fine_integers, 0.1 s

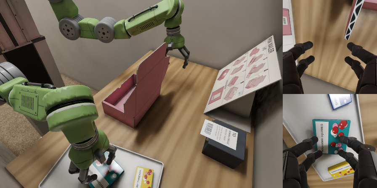R 580 -182 867, 0 0 -100, 14 99 0, 44, tips 19 -32 147, 18 27 147, -18 27 147, -18 -26 147. L 600 377 933, 24 4 -97, -96 -15 -25, 73, tips 18 44 146, 18 -45 146, -18 -44 147, -18 44 146. Base. Camera 771 -270 1318, -36 64 -68, 86 51 3
58037,-18212,86745,-2245,-31321,-22,4358,1862,-3236,14657,1842,2722,14696,-1842,2735,14695,-1842,-2592,14656,60035,37664,93292,-22336,19119,-2302,7288,1835,4438,14648,1842,-4450,14632,-1842,-4402,14662,-1842,4399,14633,0,0,0

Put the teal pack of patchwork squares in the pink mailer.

58041,-18213,86736,-2245,-31320,-21,3386,1862,-2736,14657,1842,2125,14696,-1842,2138,14696,-1842,-2092,14656,60033,37665,93289,-22333,19117,-2302,7290,1836,4421,14647,1842,-4451,14631,-1842,-4428,14669,-1842,4408,14599,10,-1,-2
